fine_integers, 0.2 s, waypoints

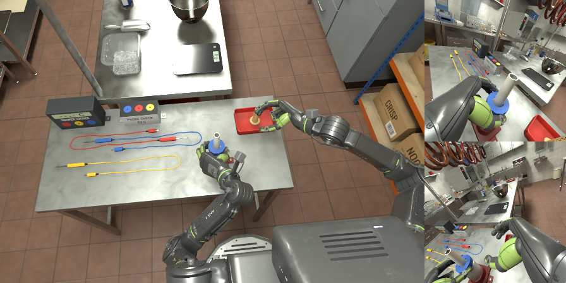R 497 -24 233, 1 83 -56, 100 -1 1, 47, tips 15 16 124, 24 77 125, 6 77 125, -10 40 66, -21 39 60. L 458 126 138, 77 -27 -58, -33 -94 0, 50, tips 15 -14 124, 24 -79 125, 7 -79 125, -10 -40 61, -21 -40 54. Base. Camera 66 168 995, 44 -3 -90, -10 -99 -1
49666,-2389,23328,-16409,-16308,-8786,4672,1546,1569,12398,2409,7742,12530,580,7740,12547,-978,3998,6628,-2147,3873,5966,45843,12585,13838,26326,-4493,13493,4959,1546,-1439,12444,2395,-7854,12535,667,-7943,12508,-974,-4030,6092,-2078,-4024,5441,0,0,0

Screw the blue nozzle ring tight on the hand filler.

49677,-2312,23311,-16421,-16313,-8772,4704,1554,1579,12400,2407,7795,12524,576,7754,12552,-985,4000,6598,-2124,3869,5971,46104,12742,13670,23873,-8897,12237,3459,1933,-5785,11031,2165,-5587,12036,607,-5655,11848,-974,-4030,5792,-2078,-4024,5241,-12,2,3
